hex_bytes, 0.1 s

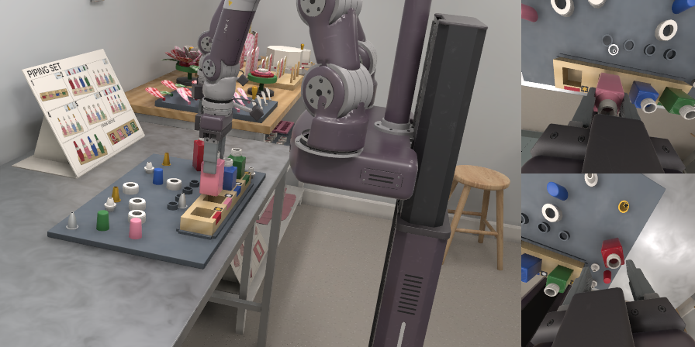R -99 453 1555, 1 100 -1, -36 1 93, 62. L -62 462 1281, 0 100 0, 22 0 98, 43. Base. Camera 596, 3 35 94, 100 -10 0

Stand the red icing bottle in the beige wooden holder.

80C80D80580080080056F7E57F57FD800800800952800800800
